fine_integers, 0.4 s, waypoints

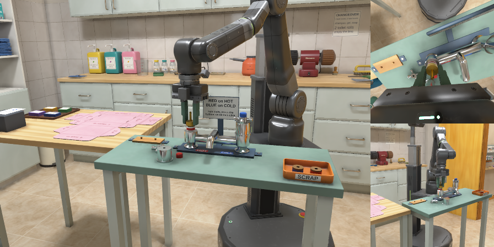R 307 -448 920, 0 0 -100, 64 77 0, 29. Camera 1239 -562 1175, -96 10 -27, 11 99 -3
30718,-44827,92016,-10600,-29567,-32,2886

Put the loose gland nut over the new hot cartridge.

30660,-44902,91838,-10649,-29548,-39,3986
